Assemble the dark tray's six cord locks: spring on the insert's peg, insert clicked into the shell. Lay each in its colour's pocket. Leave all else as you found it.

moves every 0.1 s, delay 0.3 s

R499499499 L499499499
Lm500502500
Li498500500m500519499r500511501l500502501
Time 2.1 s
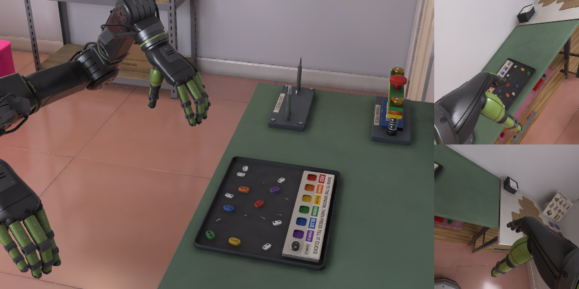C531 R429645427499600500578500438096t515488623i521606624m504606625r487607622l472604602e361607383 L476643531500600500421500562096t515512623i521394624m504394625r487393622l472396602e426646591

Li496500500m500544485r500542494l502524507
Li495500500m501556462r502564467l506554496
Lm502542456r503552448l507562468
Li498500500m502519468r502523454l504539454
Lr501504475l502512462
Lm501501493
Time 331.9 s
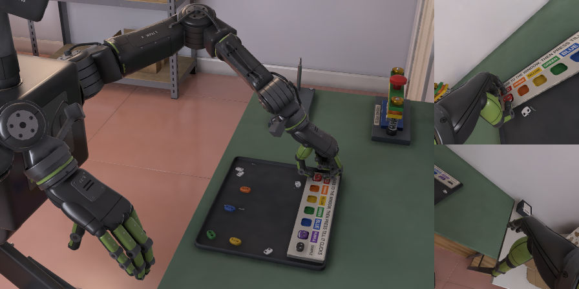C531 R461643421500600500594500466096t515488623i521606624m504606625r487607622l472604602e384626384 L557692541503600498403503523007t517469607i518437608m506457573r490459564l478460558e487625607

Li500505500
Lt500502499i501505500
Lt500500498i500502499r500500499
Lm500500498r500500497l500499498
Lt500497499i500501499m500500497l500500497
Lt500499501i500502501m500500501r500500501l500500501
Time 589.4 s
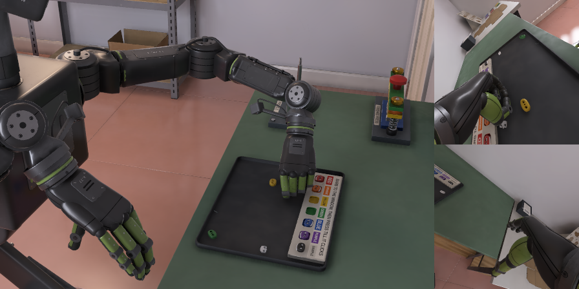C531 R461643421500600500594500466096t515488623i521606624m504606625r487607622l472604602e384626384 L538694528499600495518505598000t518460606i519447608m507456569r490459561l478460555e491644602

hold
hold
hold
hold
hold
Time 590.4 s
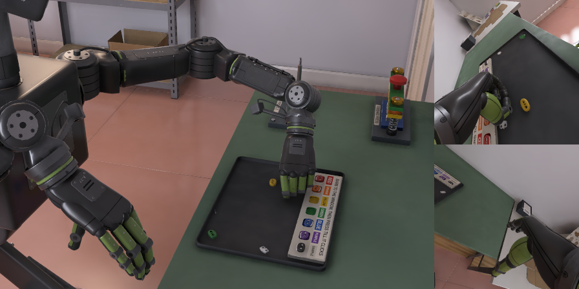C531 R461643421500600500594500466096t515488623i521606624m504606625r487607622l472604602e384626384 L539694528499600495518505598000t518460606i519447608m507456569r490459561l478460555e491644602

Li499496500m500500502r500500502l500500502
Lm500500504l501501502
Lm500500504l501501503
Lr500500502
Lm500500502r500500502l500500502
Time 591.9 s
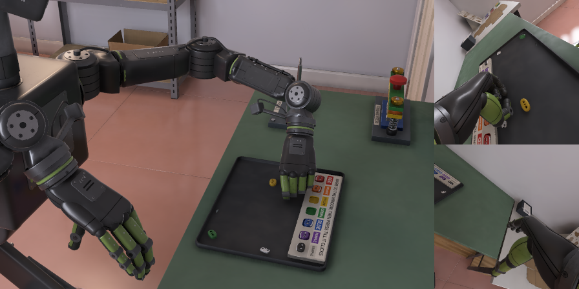C531 R461643421500600500594500466096t515488623i521606624m504606625r487607622l472604602e384626384 L539694528499600495518505598000t517464606i518442608m507457574r490459565l478461559e491644602

L500489501t500505500i499495500r500501501
L504489504501504499500
L510492509501508499500
L518495515501513500500i500499500
L524498520501516501500
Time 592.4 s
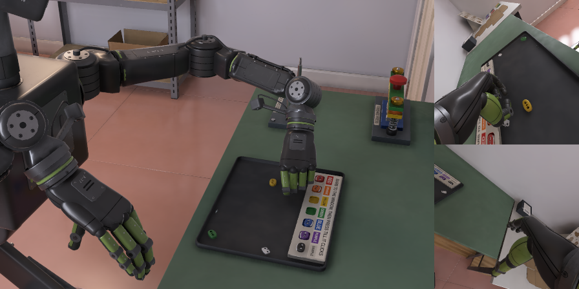C531 R461643421500600500594500466096t515488623i521606624m504606625r487607622l472604602e384626384 L539691529500600496520504598005t517467606i518438608m507457574r490460566l478461559e491643602

L520501517501514500500
L513503512500510500500
L506502507500505500500
Ll500500501
hold
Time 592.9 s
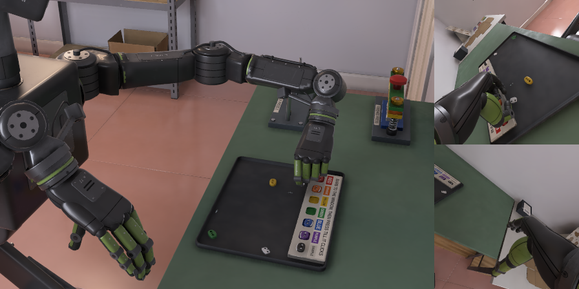C531 R461643421500600500594500466096t515488623i521606624m504606625r487607622l472604602e384626384 L549691537498600496542504591007t517469606i518437608m507457574r490460566l478461559e497643589

hold
hold
hold
hold
hold
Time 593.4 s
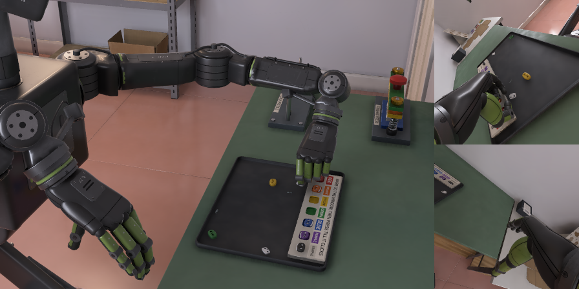C531 R461643421500600500594500466096t515488623i521606624m504606625r487607622l472604602e384626384 L550691537498600496543504590007t517469606i518437608m507457574r490460566l478461560e497643588

hold
hold
hold
hold
hold
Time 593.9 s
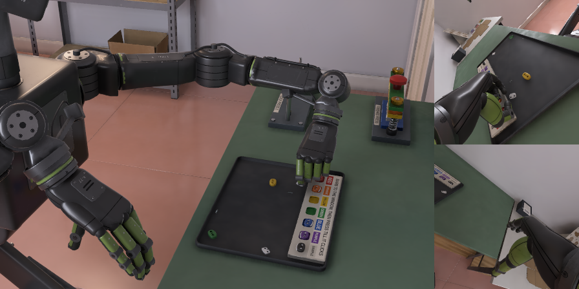C531 R461643421500600500594500466096t515488623i521606624m504606625r487607622l472604602e384626384 L550691537498600496543504590007t517469606i518437608m507457574r490460566l478461560e497643588

hold
hold
hold
hold
hold
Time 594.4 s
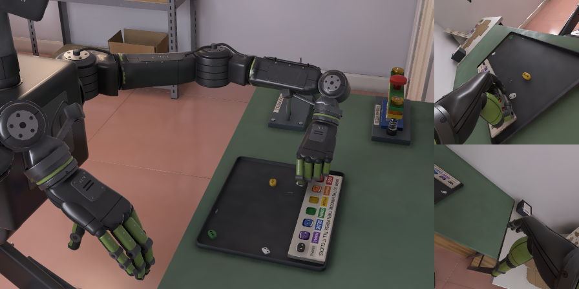C531 R461643421500600500594500466096t515488623i521606624m504606625r487607622l472604602e384626384 L550691537498600496543504590007t517469606i518437608m507457574r490460566l478461560e497643588

hold
hold
hold
hold
hold
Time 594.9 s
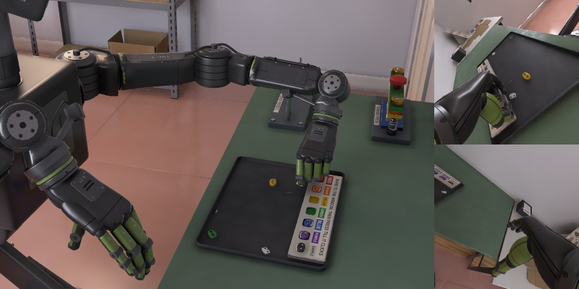C531 R461643421500600500594500466096t515488623i521606624m504606625r487607622l472604602e384626384 L550691537498600496543504590007t517469606i518437608m507457574r490460566l478461560e497643588

hold
hold
hold
hold
L494502500500498500500t500501501i500499500
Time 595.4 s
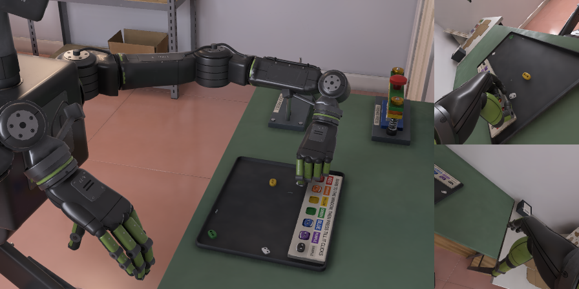C531 R461643421500600500594500466096t515488623i521606624m504606625r487607622l472604602e384626384 L550691537498600496543504590007t517469606i518437608m507457574r490460566l478461560e497643588

L489505500500495500500
L491505501t500501500
L497504501
L500503500
hold
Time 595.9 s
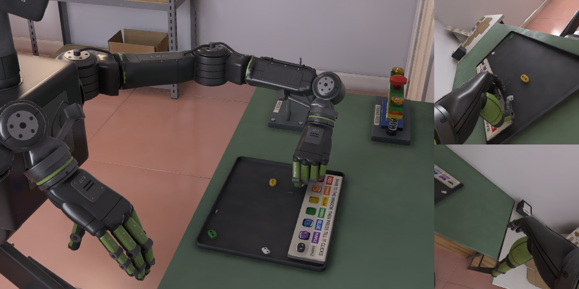C531 R461643421500600500594500466096t515488623i521606624m504606625r487607622l472604602e384626384 L547693537499600496539504592008t517470607i518436608m507457574r490460566l478461560e495644593

L499500500
hold
hold
hold
hold
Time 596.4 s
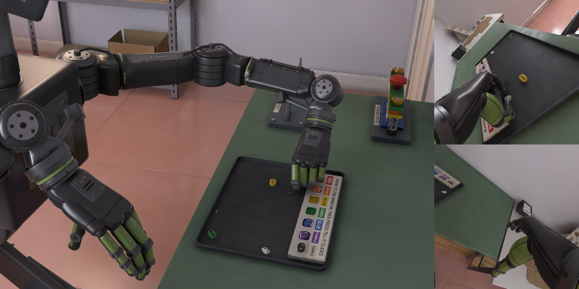C531 R461643421500600500594500466096t515488623i521606624m504606625r487607622l472604602e384626384 L547694537498600496539504592009t517470606i518436608m507457574r490460566l478461560e495645593

hold
hold
hold
hold
L499500500
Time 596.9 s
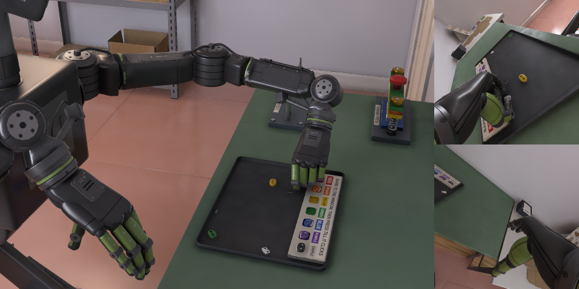C531 R461643421500600500594500466096t515488623i521606624m504606625r487607622l472604602e384626384 L547694537498600496539504592009t517470606i518436608m507457574r490460566l478461560e495645593

hold
hold
hold
hold
Lt500495500i500505500
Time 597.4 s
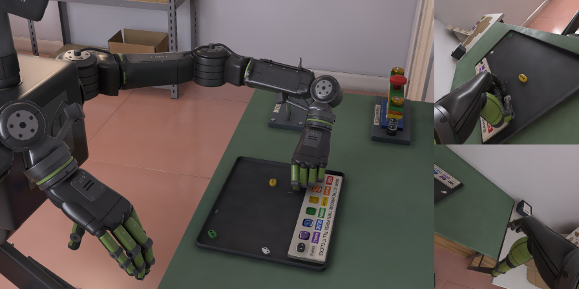C531 R461643421500600500594500466096t515488623i521606624m504606625r487607622l472604602e384626384 L547694537498600496539504592009t517470606i518436608m507457574r490460566l478461560e495645593

hold
Li500505500
Li501505500
Li501505500
Lt500502500i500501499
Lt500500499i500502498m499500499r500499499l501500499
Li500501498m500500497r500500497l501500497
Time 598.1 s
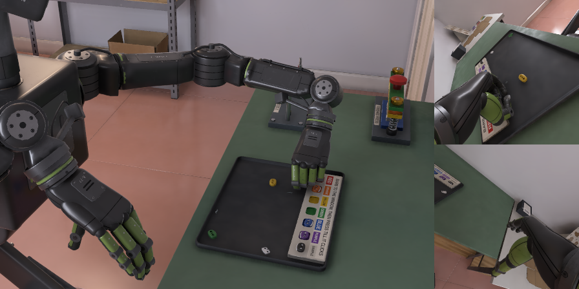C531 R461643421500600500594500466096t515488623i521606624m504606625r487607622l472604602e384626384 L547694537498600496539504592001t517465606i518442609m507457574r490460566l478461560e495645593

Lt500498499i500503499
Lm500500497r500500497
Lm500500497r500499498l500499498
Lr500499498
hold
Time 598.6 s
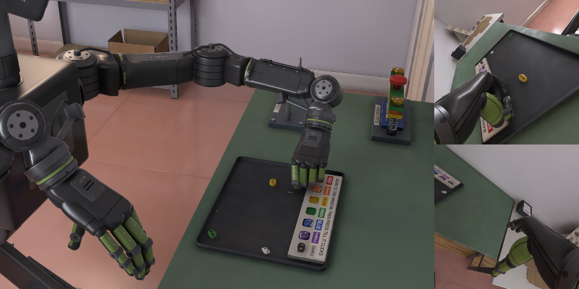C531 R461643421500600500594500466096t515488623i521606624m504606625r487607622l472604602e384626384 L547694537498600496539504592001t517466606i519443608m507456571r490460563l479461557e495645593

Lr500499499l500500499
hold
hold
hold
hold
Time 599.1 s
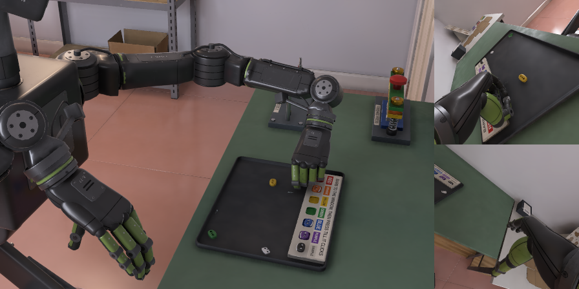C531 R461643421500600500594500466096t515488623i521606624m504606625r487607622l472604602e384626384 L547694537498600496539504592001t517466606i518443608m507456569r490459561l478460555e495645593

hold
hold
hold
hold
hold
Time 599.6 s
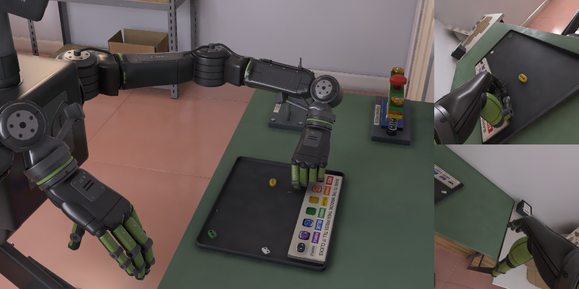C531 R461643421500600500594500466096t515488623i521606624m504606625r487607622l472604602e384626384 L547694537498600496539504592001t517466606i518443608m507456569r490459561l478460555e495645593

hold
hold
hold
hold
hold
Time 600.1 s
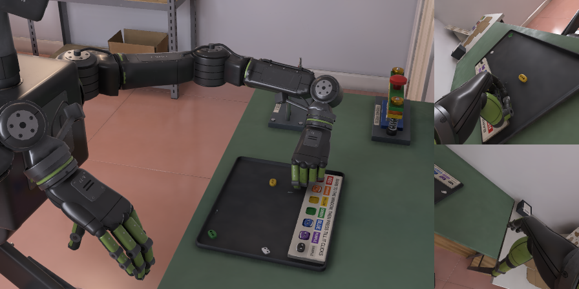C531 R461643421500600500594500466096t515488623i521606624m504606625r487607622l472604602e384626384 L547694537498600496539504592001t517466606i518443608m507456569r490459561l478460555e495645593

hold
hold
hold
hold
hold
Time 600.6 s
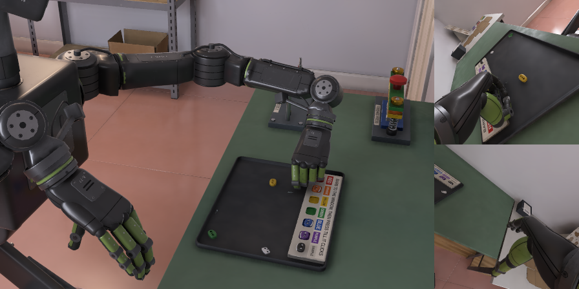C531 R461643421500600500594500466096t515488623i521606624m504606625r487607622l472604602e384626384 L547694537498600496539504592001t517466606i518443608m507456569r490459561l478460555e495645593

hold
hold
hold
L500498501
L500496501e500494500
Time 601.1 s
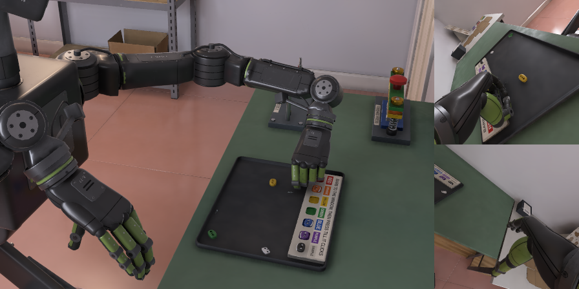C531 R461643421500600500594500466096t515488623i521606624m504606625r487607622l472604602e384626384 L547694537498600496539504592001t517466606i518443608m507456569r490459561l478460555e495645593

L499492500e501493500
L499489500500499500500
L498491501500493500500
L498495501500486500500
L497498502500477500500
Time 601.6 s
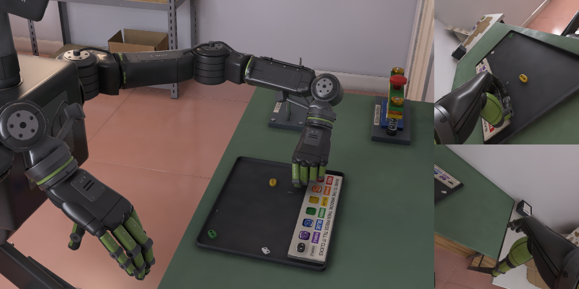C531 R461643421500600500594500466096t515488623i521606624m504606625r487607622l472604602e384626384 L547692537498600496539504592001t517466606i518443608m507456569r490459561l478460555e495643593

L497498502499470500500
L496497502499467500500
L496497501499466500500e482491529
L496497501499466500500
L496497501500466500500
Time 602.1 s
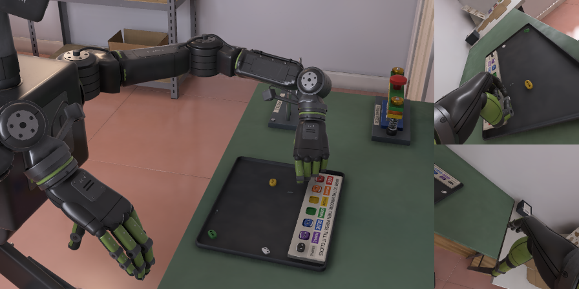C531 R461643421500600500594500466096t515488623i521606624m504606625r487607622l472604602e384626384 L546690538499600496501504600001t517466606i518443608m507456569r490459561l478460555e488642607

L496498501500466500500
L496499501499466500500
L496500501499466501500
L496500501500466501500
L497501501500466500500
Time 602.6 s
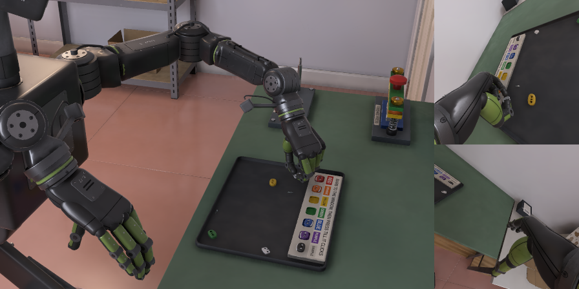C531 R461643421500600500594500466096t515488623i521606624m504606625r487607622l472604602e384626384 L545690538501600497442503581001t517466606i518443608m507456569r490459561l478460555e482637617

L497501501500466500500e507495491
L498500501500473500500
L499499500500481500500
L499500500500490500500
hold
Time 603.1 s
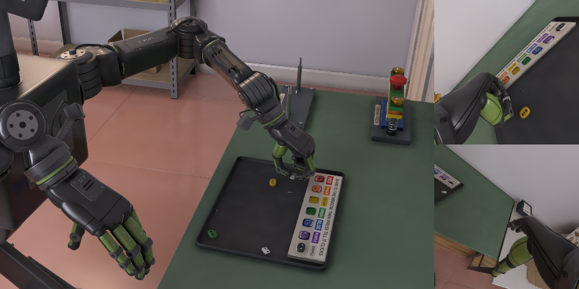C531 R461643421500600500594500466096t515488623i521606624m504606625r487607622l472604602e384626384 L543691539502600498406503533001t517466606i518443608m507456569r490459561l478460555e483635615

hold
hold
L500502501
L500505501500499500500
L500506501
L499504500
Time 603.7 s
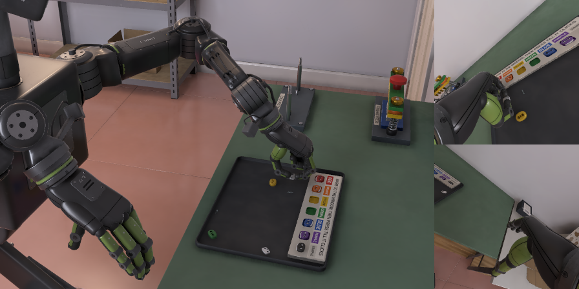C531 R461643421500600500594500466096t515488623i521606624m504606625r487607622l472604602e384626384 L543691539502600498402503521001t517466606i518443608m507456569r490459561l478460555e484635614

L499503500
L499502500
hold
hold
hold
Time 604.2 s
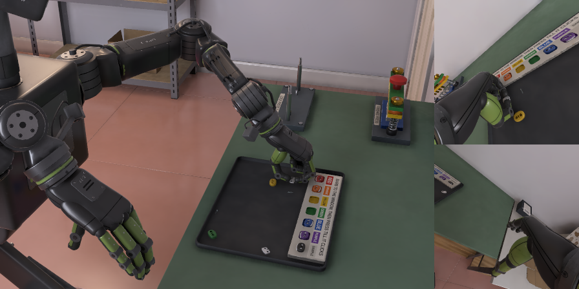C531 R461643421500600500594500466096t515488623i521606624m504606625r487607622l472604602e384626384 L543694539502600498402503520001t517466606i518443608m507456569r490459561l478460555e484636613

Lt500499500i500502499
Lt499500500i500501500
Lt500502500i500498500
Lt500505500i499495500
Li499494500
Lt500501500i499495500m500500502r500500502l500500502
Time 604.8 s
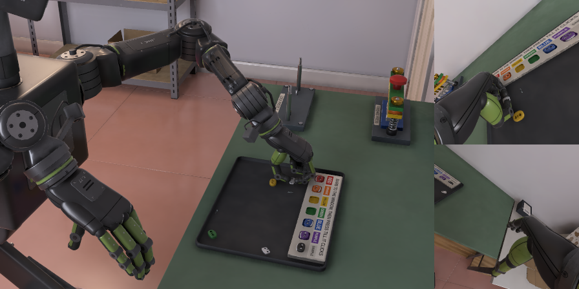C531 R461643421500600500594500466096t515488623i521606624m504606625r487607622l472604602e384626384 L543694539502600498402503520001t517466607i519444608m507456569r490459561l478460555e484636613

hold
Lm500500504
Li500498500m500500502r500500502l500500501
Lm500500502
Lr500501501
Lr500501501l501501501
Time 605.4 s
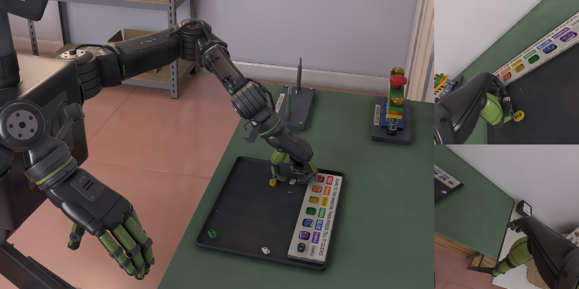C531 R461643421500600500594500466096t515488623i521606624m504606625r487607622l472604602e384626384 L543694539502600498402503520007t517469606i518437607m507457572r490459564l478460557e484636613

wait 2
L500498501
L500495501i499499501
L500491500
L500491500500503500500t500502500i500499500m500500501r500500501l500500501
L499494500500509500500
L500497500500517500500
L500498500500525499500
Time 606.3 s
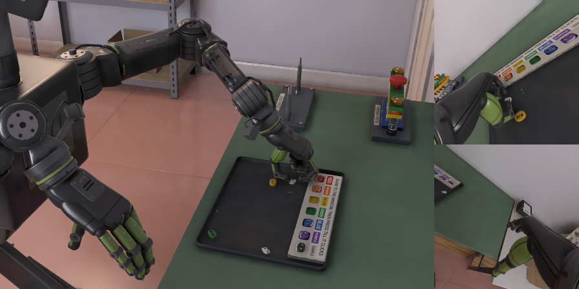C531 R461643421500600500594500466096t515488623i521606624m504606625r487607622l472604602e384626384 L543692539502600498402503520008t517469606i517436608m507457573r490460565l479461558e484635614

L500498500500530499500m500500501
L501497501500532500500
L501497500500532500500
L501498500500532499500e502499497
L501499500500532499500
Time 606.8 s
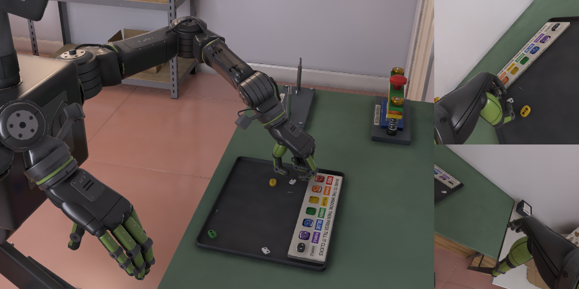C531 R461643421500600500594500466096t515488623i521606624m504606625r487607622l472604602e384626384 L543690539502600498418503558010t517471606i518435608m507457574r490460566l479461559e481636618

L501498500500532500500
L500499499500532500500
L500499499500532500500
L500499500501532500500
L500499500501532499500
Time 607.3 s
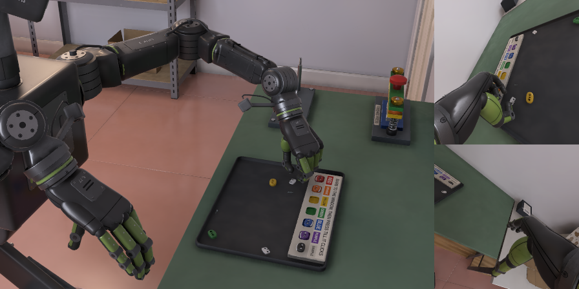C531 R461643421500600500594500466096t515488623i521606624m504606625r487607622l472604602e384626384 L544690539501600496465504594010t517471606i518435608m507457574r490460566l479461559e484638614

L500499499500532499500
L500499499500532500500
L500499500501528500500e516497469
L500499500501521500500
L500498500500513500500
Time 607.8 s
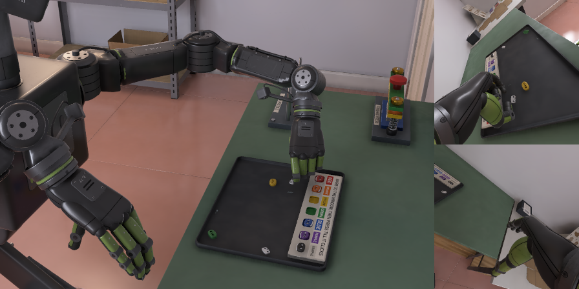C531 R461643421500600500594500466096t515488623i521606624m504606625r487607622l472604602e384626384 L545690539499600496523504597010t517471606i518435608m507457574r490460566l479461559e492642600

hold
hold
hold
hold
hold
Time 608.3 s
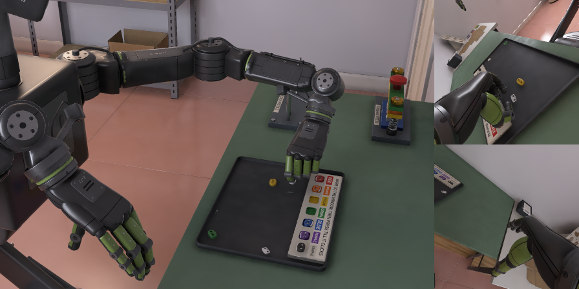C531 R461643421500600500594500466096t515488623i521606624m504606625r487607622l472604602e384626384 L545690538498600496549504587010t517471606i518435608m507457574r490460566l479461559e495641593

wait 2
L495504502
L491508504
L492508504500501500500
L497505502
L499503500
hold
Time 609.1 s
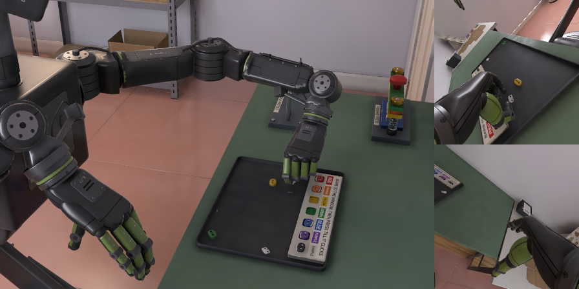C531 R461643421500600500594500466096t515488623i521606624m504606625r487607622l472604602e384626384 L543692539498600497549504587010t517471606i518435608m507457574r490460566l479461559e494642596

L499500500
hold
hold
hold
hold
hold
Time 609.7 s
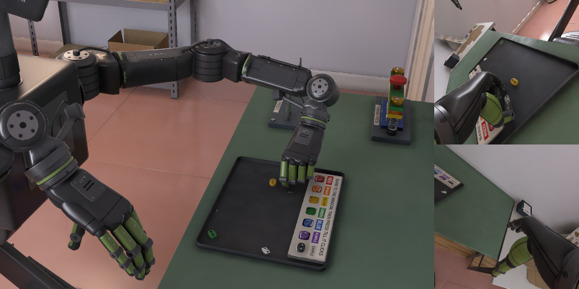C531 R461643421500600500594500466096t515488623i521606624m504606625r487607622l472604602e384626384 L542694539498600496549504587010t517471606i518435608m507457574r490460566l479461559e494643596

L500500500
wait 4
Lt500495500i500505500
hold
Li500505500
Lt500499500
Lt500500499i500503499m500500499
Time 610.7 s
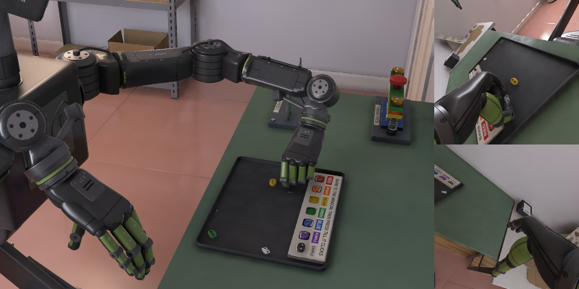C531 R461643421500600500594500466096t515488623i521606624m504606625r487607622l472604602e384626384 L543694539498600496549504587005t517468606i518438608m507457574r490460566l479461559e494643595

Lt501498498i501505497m500500497r500500497l500500498
Ll501500497
Lt501495498i501505498m500500497r500500497
Lt500495498m500500497r500500497l501499497
Lm500500497r500500497
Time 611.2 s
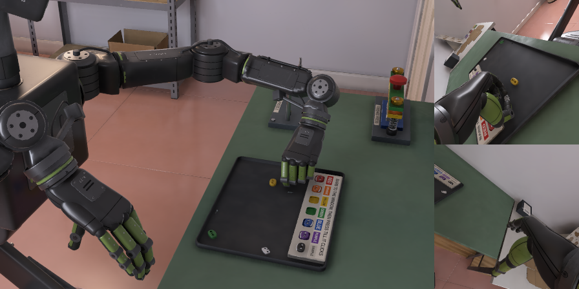C531 R461643421500600500594500466096t515488623i521606624m504606625r487607622l472604602e384626384 L543694539498600496549504587005t518468607i518440608m507457572r490460564l479461558e494643595

Lm500500497l500500498
L499499500500498500500m500500497r500500497l500500498
L500498500500496500500
L503497499500495500500m500500497r500499497l500499498
L508497497500495500500
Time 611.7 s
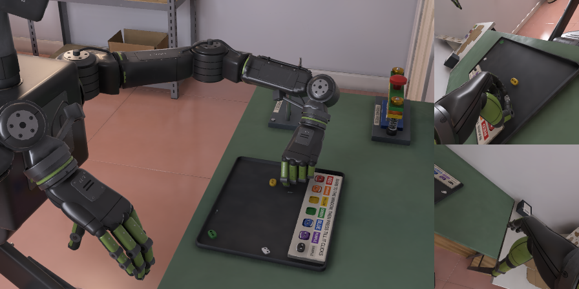C531 R461643421500600500594500466096t515488623i521606624m504606625r487607622l472604602e384626384 L543694539498600497548504587005t518468607i518440608m507457567r490460560l479460554e494643596

L511498496500494500500
L512499495500494500500m500499498r499499499l500499499
L510500497500494499500
L505500498500494499500
L502499500500495500500m500499499r500499499
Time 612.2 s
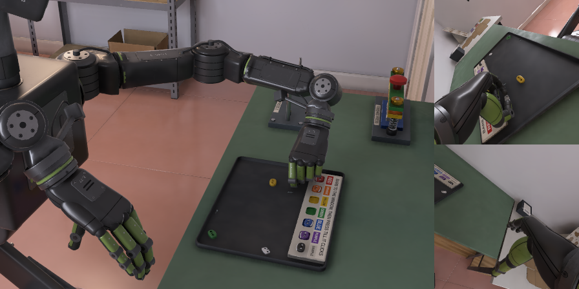C531 R461643421500600500594500466096t515488623i521606624m504606625r487607622l472604602e384626384 L547694538498600496539504592005t518468607i518440608m507456564r490459557l478459552e495643593

L501499500
L501499499
hold
L500499500
hold
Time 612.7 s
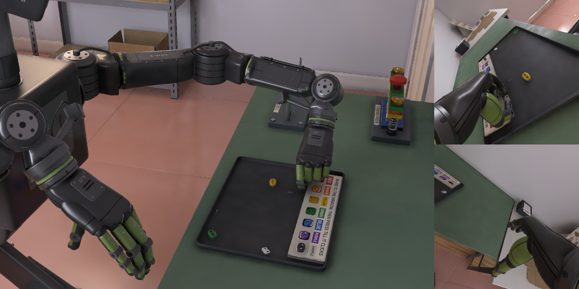C531 R461643421500600500594500466096t515488623i521606624m504606625r487607622l472604602e384626384 L549694537498600496533504594006t518468607i518440608m507455563r490458556l478459551e495643592

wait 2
Lt500497499i501503499
Lt500501500i500501500
Lt500502500i500498500
Lt500504501i499496500
Lt500503500
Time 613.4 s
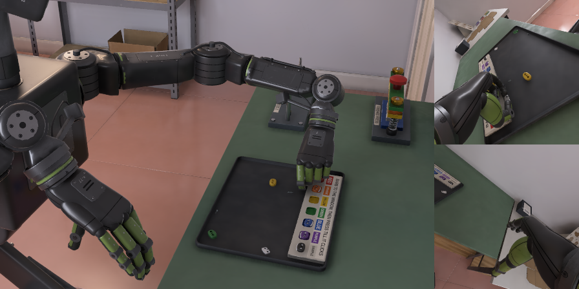C531 R461643421500600500594500466096t515488623i521606624m504606625r487607622l472604602e384626384 L549694537498600496533504594006t518468607i518440609m507455562r490458556l478459551e496643592

hold
hold
hold
L499498501
L499496501
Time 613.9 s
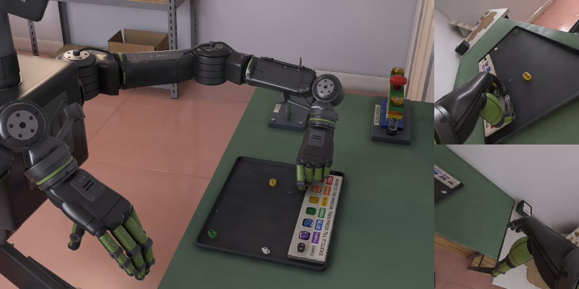C531 R461643421500600500594500466096t515488623i521606624m504606625r487607622l472604602e384626384 L549694537499600497533504594011t518471607i518436609m507455562r490458556l478459551e496643592

L500493500
L499490498500499500500t500499500m500501504r500500503l500501501
L493490492500492500500m500502507r500501504l501502505
L486491485500485500500t500495499i501506499m499501511r500502510l501502508e490493523
L483495481499483499500e491492523
L484499482499483499500t500496500i501506500r500501505e492494518
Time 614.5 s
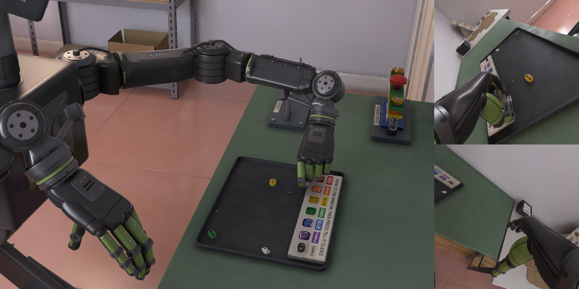C531 R461643421500600500594500466096t515488623i521606624m504606625r487607622l472604602e384626384 L549691535498600497528504596010t518471607i518436609m507456566r490458558l478460553e495642594

L490501489499489500500t499498500e495500510
L496498496t499498500i500502500
Lt500498500
Lt500497500
Lt500500499i500503499
